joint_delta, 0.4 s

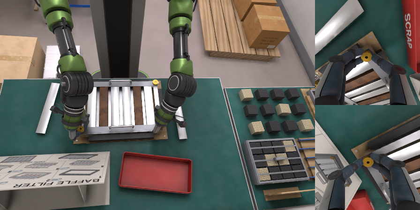R joints -16 -2 79 -31 -48 -128, 476 -149 58, -2 0 -100, -94 35 2, 15, tips 0 -17 144, 12 15 146, -12 15 146. L joints -3 -3 80 30 -47 130, 475 159 57, -1 1 -100, 78 -62 -1, 15, tips 0 16 145, 12 -16 146, -12 -15 146. Torso joints 840. Base. Camera 787 3 877, -44 16 -88, 9 99 14

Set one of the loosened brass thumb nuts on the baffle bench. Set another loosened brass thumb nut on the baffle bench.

R514487513551555392486t500514495i500491496m500489496 L486491509445550613486t500490496i500509497m500506498
